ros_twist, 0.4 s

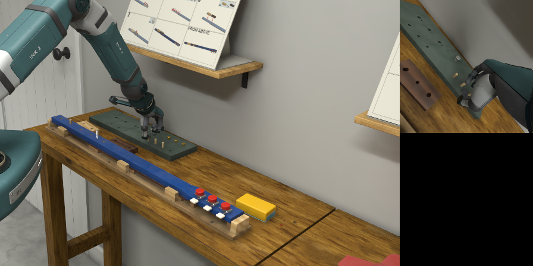R 373 555 918, 0 0 -100, 52 86 0, 7, tips 18 31 106, 18 63 108, 6 43 74. Base. Camera 486 -856 1547, 3 92 -39, 100 -1 5

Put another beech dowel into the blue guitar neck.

twist: {linear: {x: 0.085, y: -0.023, z: -0.017}, angular: {x: 0.00, y: 0.01, z: -0.13}}
gripper: {position: 0.008}
thumb: {thumb_x: 0.000, thumb_y: 0.000, thumb_z: 0.000}
index: {index_x: 0.000, index_y: 0.000, index_z: 0.000}
middle: {middle_x: 0.000, middle_y: 0.000, middle_z: 0.000}
cmd_vel: {linear: {x: 0.000, y: 0.000}, angular: {z: 0.000}}
